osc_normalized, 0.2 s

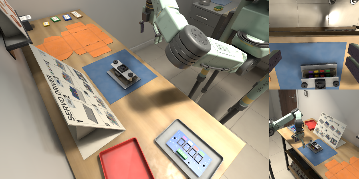R 397 -395 167, 0 0 -100, 0 100 0, 120. Base. Camera 871 101 564, -38 -50 -78, -80 60 1

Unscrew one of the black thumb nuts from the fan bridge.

[0.084, -0.016, -0.019, 0.000, 0.000, -0.139, -0.33, 0.000, 0.000, 0.000]
